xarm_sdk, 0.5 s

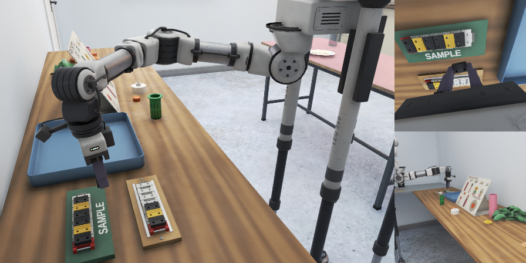R 775 227 83, -10 -2 -99, 24 -97 0, 31. Base. Camera 696 867 501, -19 -87 -44, -98 21 0
arm.set_servo_cartesian([775.4, 227.3, 83.2, -180.0, 5.9, 13.7])
arm.set_gripper_position(242)
base.move(0.0, 0.0, 0.0)

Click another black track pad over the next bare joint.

arm.set_servo_cartesian([723.2, 245.6, 84.3, -179.9, 5.9, -33.5])
arm.set_gripper_position(0)
base.move(0.0, -0.2, 0.0)
